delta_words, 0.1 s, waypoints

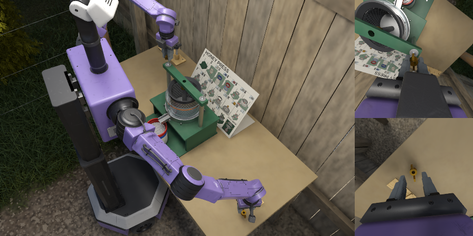R 284 1334 477, 0 100 0, -99 0 -12, 42. L -58 988 1096, 0 100 1, -77 -1 63, 22. Base. Camera 1394, -1 80 59, 100 1 0

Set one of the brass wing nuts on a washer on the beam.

R right 0 ccw 1 L down 26 away 1 tipaway 0 close 22 B501500500
